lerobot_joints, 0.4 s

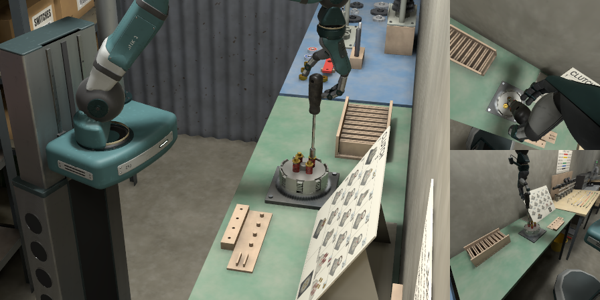R joints -36 27 76 77 32, 460 333 302, -60 -5 -80, 79 5 -61, 54, tips 15 13 124, 24 81 125, 7 81 125. Torso joints 663. Base. Camera 1182 -1097 1041, -50 71 -50, 83 56 -2
{"j1.pos": -36.4, "j2.pos": 26.9, "j3.pos": 76.4, "j4.pos": 77.0, "j5.pos": 32.3, "grip.pos": 56, "thumb_x.pos": 14.8, "thumb_y.pos": 12.5, "thumb_z.pos": 123.9, "index_x.pos": 24.3, "index_y.pos": 81.1, "index_z.pos": 125.2, "middle_x.pos": 6.6, "middle_y.pos": 81.0, "middle_z.pos": 125.1, "t1.pos": 663.1, "forward.pos": 0.0, "left.pos": 0.0, "turn_left.pos": 0.0}

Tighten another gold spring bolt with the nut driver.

{"j1.pos": -39.6, "j2.pos": 30.1, "j3.pos": 71.5, "j4.pos": 78.6, "j5.pos": -17.2, "grip.pos": 56, "thumb_x.pos": 14.8, "thumb_y.pos": 13.1, "thumb_z.pos": 123.9, "index_x.pos": 24.2, "index_y.pos": 82.0, "index_z.pos": 125.1, "middle_x.pos": 6.6, "middle_y.pos": 80.8, "middle_z.pos": 125.1, "t1.pos": 663.1, "forward.pos": 0.0, "left.pos": 0.1, "turn_left.pos": 0.0}
